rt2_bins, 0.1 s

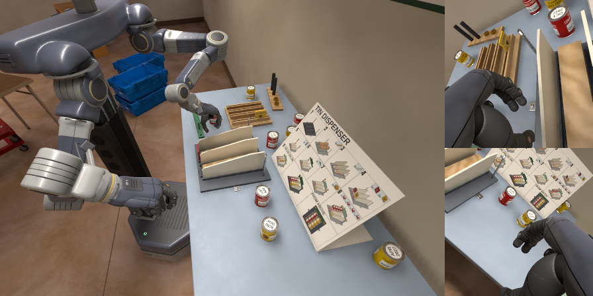R 336 -439 245, -1 0 -100, 86 51 -1, 59, tips 15 10 124, 24 83 125, 7 83 125, -10 40 66, -21 39 59. L 375 35 127, 2 0 -100, -68 -73 -1, 35, tips 15 -22 124, 24 -72 125, 7 -71 126, -10 -41 66, -22 -39 59. Base. Camera 579 -688 720, -16 70 -69, 98 17 -5

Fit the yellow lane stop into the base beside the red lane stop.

0 128 128 128 128 128 128 99 128 128 128 128 128 128 128 128 128 128 128 128 128 128 128 136 142 128 128 129 142 162 128 128 128 128 128 128 128 128 128 128 128 128 128 128 128 128 128 128
